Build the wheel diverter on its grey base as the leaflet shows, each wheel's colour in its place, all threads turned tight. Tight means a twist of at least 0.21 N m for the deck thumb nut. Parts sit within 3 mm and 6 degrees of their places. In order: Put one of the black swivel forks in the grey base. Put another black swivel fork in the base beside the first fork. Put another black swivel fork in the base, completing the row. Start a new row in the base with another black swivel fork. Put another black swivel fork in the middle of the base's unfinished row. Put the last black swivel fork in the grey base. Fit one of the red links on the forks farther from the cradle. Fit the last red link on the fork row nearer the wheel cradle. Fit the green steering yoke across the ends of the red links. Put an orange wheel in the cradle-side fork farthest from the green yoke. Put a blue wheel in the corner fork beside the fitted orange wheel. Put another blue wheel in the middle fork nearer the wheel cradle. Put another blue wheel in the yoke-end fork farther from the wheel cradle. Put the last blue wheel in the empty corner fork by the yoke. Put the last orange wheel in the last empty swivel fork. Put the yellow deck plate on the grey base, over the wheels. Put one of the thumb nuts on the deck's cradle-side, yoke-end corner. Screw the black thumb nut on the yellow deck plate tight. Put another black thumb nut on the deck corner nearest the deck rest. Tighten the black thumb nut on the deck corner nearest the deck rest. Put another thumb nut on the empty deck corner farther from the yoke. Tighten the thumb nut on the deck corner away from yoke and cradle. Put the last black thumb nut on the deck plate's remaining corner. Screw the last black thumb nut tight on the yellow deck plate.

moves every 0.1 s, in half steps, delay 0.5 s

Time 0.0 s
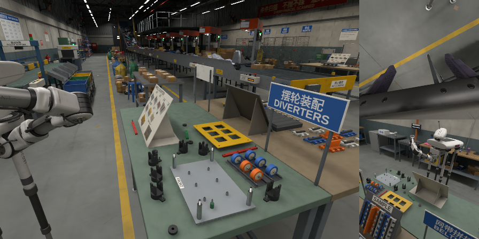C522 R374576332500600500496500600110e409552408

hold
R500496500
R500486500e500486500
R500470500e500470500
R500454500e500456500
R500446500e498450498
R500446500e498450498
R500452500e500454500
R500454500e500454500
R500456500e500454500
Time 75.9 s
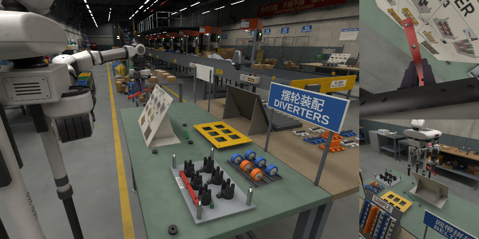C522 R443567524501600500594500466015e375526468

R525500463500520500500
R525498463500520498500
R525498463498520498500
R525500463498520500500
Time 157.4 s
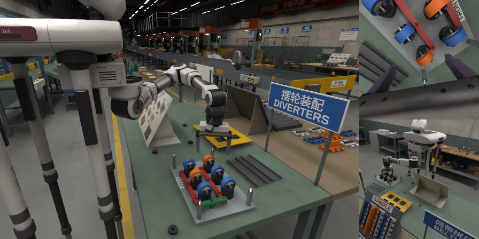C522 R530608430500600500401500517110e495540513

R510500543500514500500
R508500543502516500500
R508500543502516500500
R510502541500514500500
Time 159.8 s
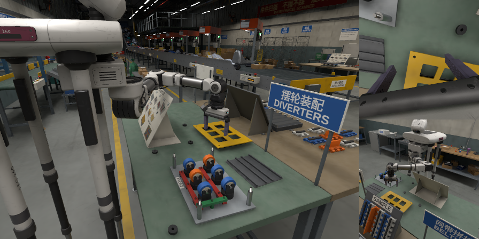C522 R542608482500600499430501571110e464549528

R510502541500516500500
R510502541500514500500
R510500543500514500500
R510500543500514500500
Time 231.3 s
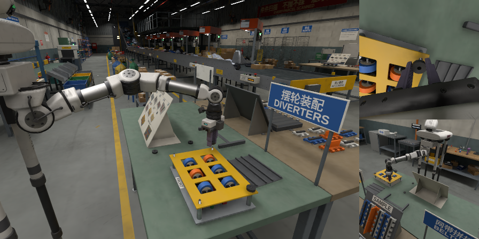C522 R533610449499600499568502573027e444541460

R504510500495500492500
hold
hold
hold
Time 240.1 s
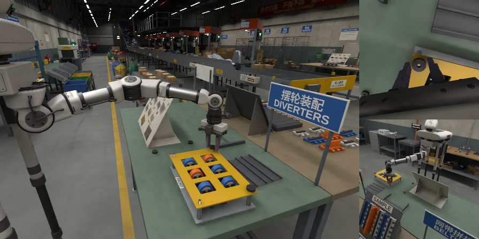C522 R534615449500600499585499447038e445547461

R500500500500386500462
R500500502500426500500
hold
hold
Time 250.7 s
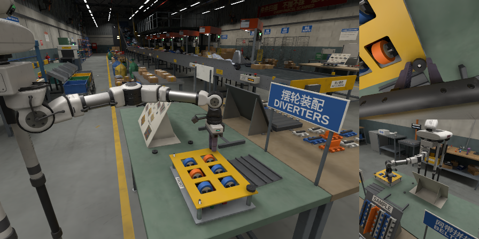C522 R534615449501600499485501599038e444554463

R500500500500380500500
R500500500500378500500
R500500500500378500500
R500500500500378500500
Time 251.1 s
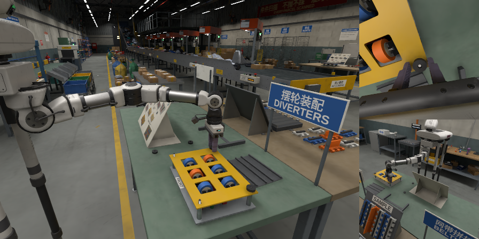C522 R534615449501600499465501594038e444554463

R500500500500380498500
R500500502500380498500e500486500
R500500502500378500500
R500498500500378500500
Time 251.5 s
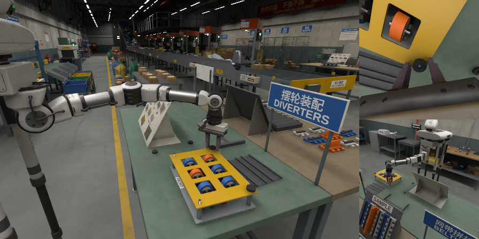C522 R534615449501600499407501536038e444553463

R498500500500380500500
R498500502500380498500
R500500500500378498500
R502500500500378498500
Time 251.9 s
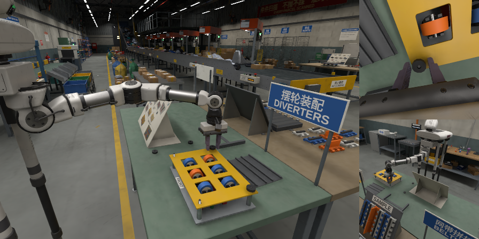C522 R534615449501600499416500445038e444551462

R502500498500378500500
R500500500498380500500
R498500500500380500500
R498500502500378500500
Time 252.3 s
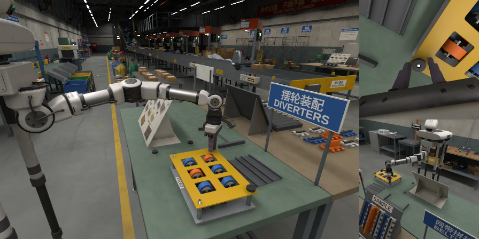C522 R534615449501600499475500403038e444550462

R500500500500378500500
R502500500500378498500
R500500500500380498500
R500500500500380500500
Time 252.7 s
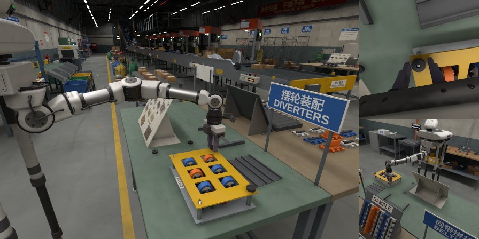C522 R534615449501600499556499417038e444548462

R500500500500378500500
R500500500500378500500
R500498500500386500462e503482490
R500498500500426500500
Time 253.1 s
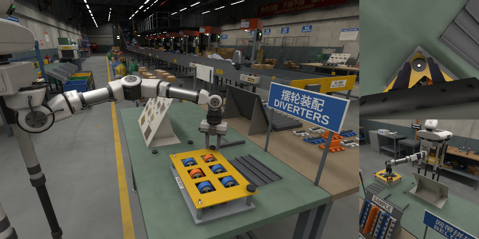C522 R534615449501600499599499487038e444546461

R500500500500470500500
hold
hold
hold
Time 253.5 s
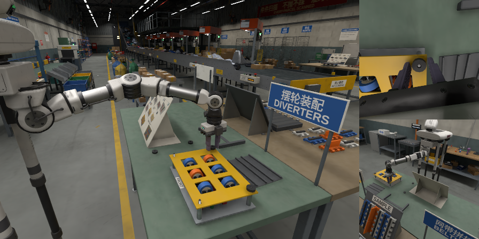C522 R534615449501600499575500566038e445544460

hold
hold
R500500500500546500500
R500500500500594500500
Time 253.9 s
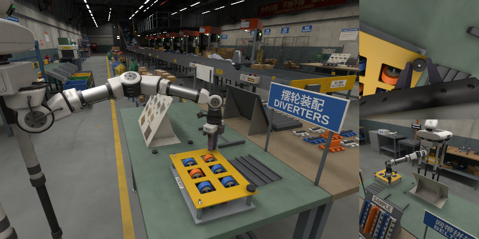C522 R534615449501600499559500581027e445543459

R500500500500620500500
R500500498500620500500
R500500498500620500500
R500500498500622502500
R500500498500622502500
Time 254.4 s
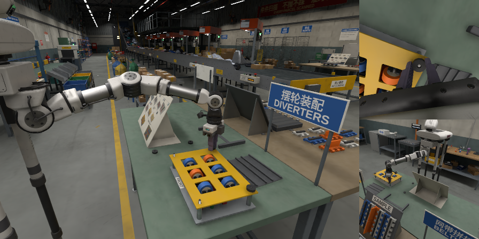C522 R534615449501600499574500568027e445544460

R500500500500622502500
R500500500500622502500
R500500500500622500500
R500500498502620500500
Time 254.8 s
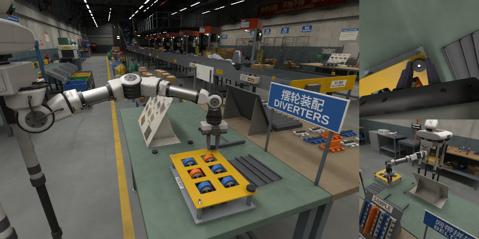C522 R534615449501600499600499491027e444546461

R500500498502620500500
R500500498502622500500
R500500498502622500500
R500500498502622500500
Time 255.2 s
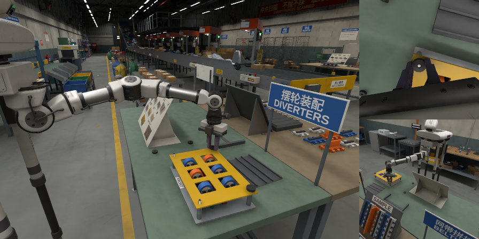C522 R534615449501600499558498419027e444548462

R500500498502622500500
R500500498502622500500
R500500498502622500500
R500500498502622500500
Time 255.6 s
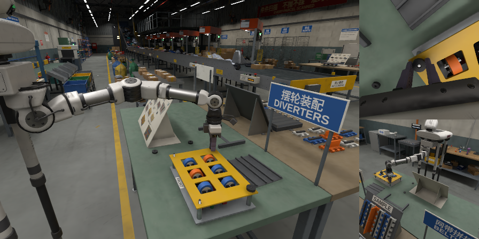C522 R534615449501600499478499402027e444550462

R500500498500622500500
R500500498500622500500
R500500498500622500500
R500500498500622500500
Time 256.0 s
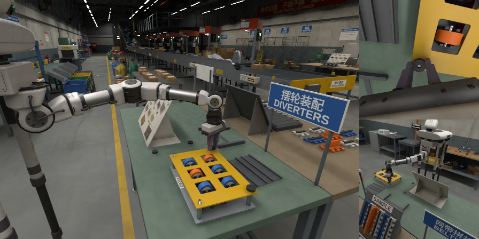C522 R534615449501600499413500452027e444552463

R500500498502620500500
R500500498502620500500
R500500498502614502511
R500500498502576502500
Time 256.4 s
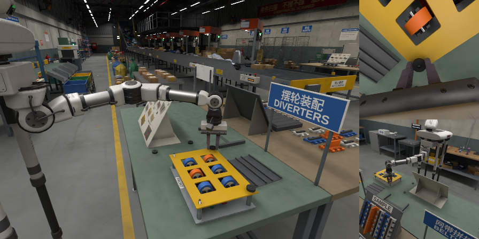C522 R534615449501600499406501534027e444553463

hold
hold
R500500502500492500500
R500500502500456500500
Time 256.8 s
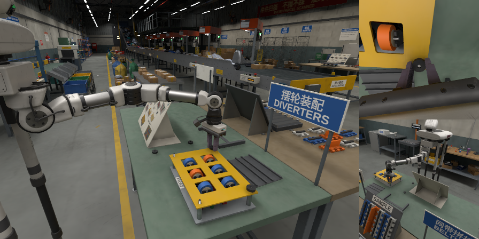C522 R534615449501600499462502592027e444554463

R500500500500416500500
R500500500500392500500
R500500500500388498500
R500500500500388498500
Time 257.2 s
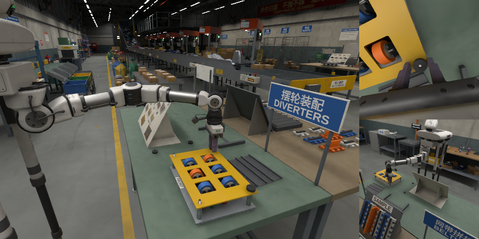C522 R534615449501600499484501599038e444554463

R500500500500388500500
R500500500500388500500
R500500500500388500500
R500500500500388498500
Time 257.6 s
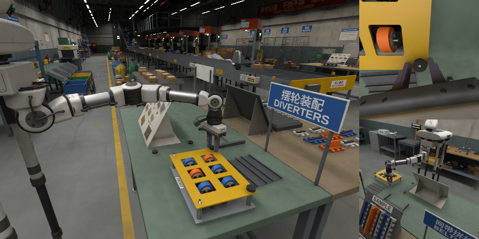C522 R534616449500600499433501574038e444554463

R500500500500388498500
R500500500500386498500
R500500500498386500500
R500500500498388500500
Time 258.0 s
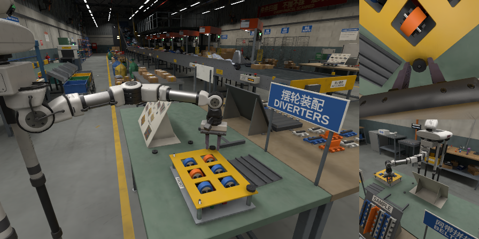C522 R534616449501600500400501505038e444553463

R500500500500388500500e500488496
R500500502500388500500
R500500500500388500500
R500500502500388498500
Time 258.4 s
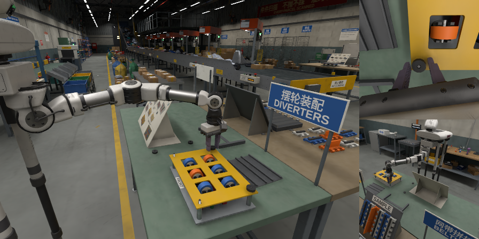C522 R534616449501600499433500426038e444552463

R500500500500388498500
R498498502500386500500
R500500500500388500500
R500500500500388500500
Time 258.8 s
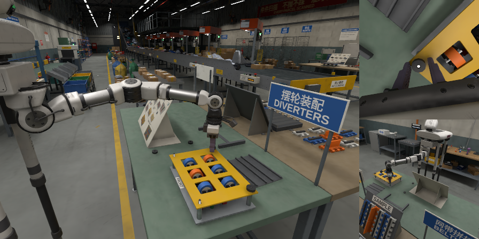C522 R534616449501600499505499400038e444550462

R500500500500388500500
R500498500500388500500
R500500500500394500462
R500500500500430500500
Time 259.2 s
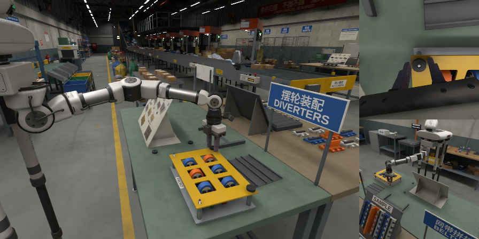C522 R534615449501600499567499426038e444548462

hold
hold
R500500500500500500500
hold
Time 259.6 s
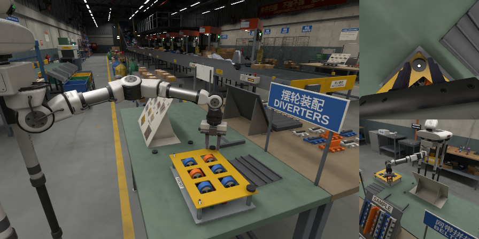C522 R534615449501600499600499503038e444547461

hold
hold
R500500500500542500500
R500500500500586500500
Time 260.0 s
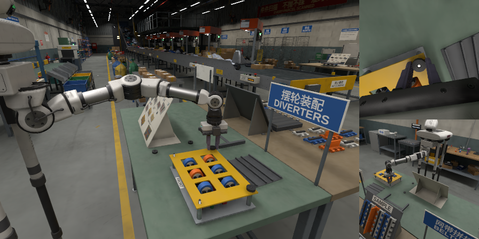C522 R534615449501600499599499516027e444546461

R500500498500610500500
R500502498500610500500
R500502500500610500500
R500502500500610500500
R500502500500610500500
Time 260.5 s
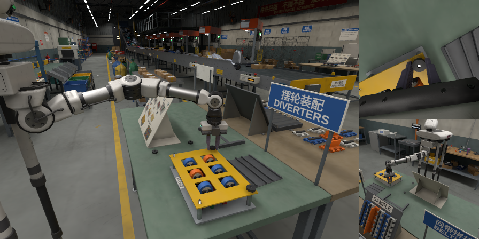C522 R534615449501600499599499488027e444547461

R500502500500610500500
R500502498500610502500
R500502498500610502500
R500502498500610500500
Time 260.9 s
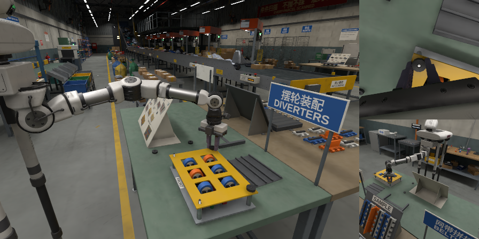C522 R534615449501600499563499423027e444549462

R500502498500606500500
R500502498500590500500
R500502498500572500500
R500502498500562500500
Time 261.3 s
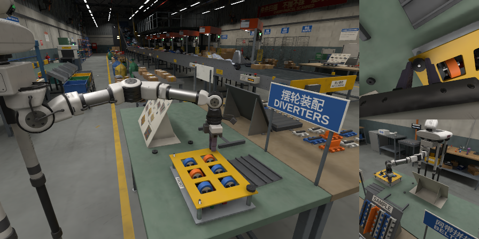C522 R534616449501600499492499400027e444550462

R500502498500558500500
R500502498500558500500
R500502498500558500500
R500502498500558500500
